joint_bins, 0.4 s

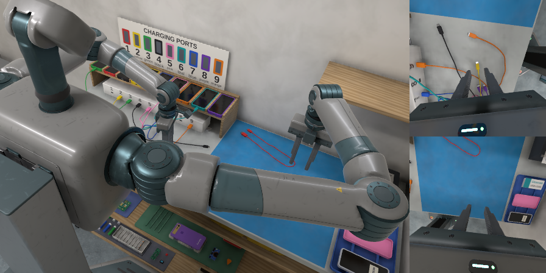R joints 96 77 -92 111 93 -93 35, 499 -489 1097, 0 0 -100, -1 -100 0, 40. L joints 84 18 -107 109 78 -74 18, 498 18 912, -1 0 -100, -97 -25 1, 40. Torso joints 809. Base. Camera -280 -501 1839, 66 31 -68, 47 -88 6

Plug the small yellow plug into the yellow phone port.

129 128 128 128 128 127 128 79 130 128 126 128 129 131 128 79 127 128 128 128
